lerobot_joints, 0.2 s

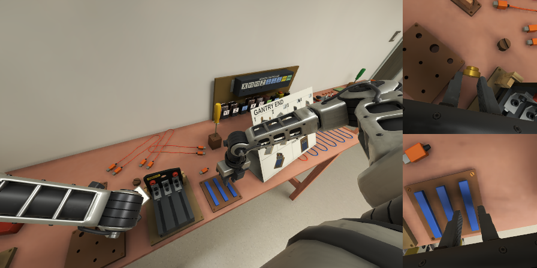R joints 91 60 -124 120 -108 61 -116, 338 -256 46, 0 0 -100, 0 -100 0, 27. L joints 92 19 -124 124 -130 86 -37, 370 110 86, 47 24 -85, 46 -89 0, 26. Torso joints 475. Base. Camera 118 -34 538, 70 -31 -64, -41 -91 0
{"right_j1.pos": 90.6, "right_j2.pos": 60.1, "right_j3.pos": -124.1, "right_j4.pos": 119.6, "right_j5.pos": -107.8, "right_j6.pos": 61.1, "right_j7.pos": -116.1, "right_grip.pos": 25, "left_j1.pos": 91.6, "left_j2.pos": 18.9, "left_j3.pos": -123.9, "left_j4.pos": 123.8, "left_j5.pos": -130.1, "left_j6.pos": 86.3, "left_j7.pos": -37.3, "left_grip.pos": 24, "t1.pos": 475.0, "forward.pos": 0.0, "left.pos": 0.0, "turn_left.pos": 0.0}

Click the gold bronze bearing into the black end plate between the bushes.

{"right_j1.pos": 90.6, "right_j2.pos": 60.1, "right_j3.pos": -124.1, "right_j4.pos": 119.7, "right_j5.pos": -107.8, "right_j6.pos": 61.1, "right_j7.pos": -116.1, "right_grip.pos": 25, "left_j1.pos": 93.9, "left_j2.pos": 12.3, "left_j3.pos": -119.6, "left_j4.pos": 122.8, "left_j5.pos": -126.9, "left_j6.pos": 85.1, "left_j7.pos": -44.5, "left_grip.pos": 0, "t1.pos": 474.9, "forward.pos": 0.1, "left.pos": 0.0, "turn_left.pos": 0.0}
